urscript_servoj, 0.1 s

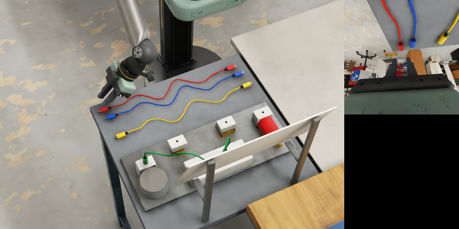R joints 82 56 62 97 79 -70 -71, 444 -510 62, -1 -67 -74, 100 -2 0, 26. Torso joints 477. Camera 1526 -732 1566, -52 22 -83, 40 92 0
servoj([1.4315, 0.9816, 1.0829, 1.6965, 1.3729, -1.2165, -1.2454])
rq_move(196)
set_torso([0.477])

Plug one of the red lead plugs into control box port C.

servoj([1.4175, 1.0049, 1.0562, 1.7026, 1.3444, -1.2056, -1.2122])
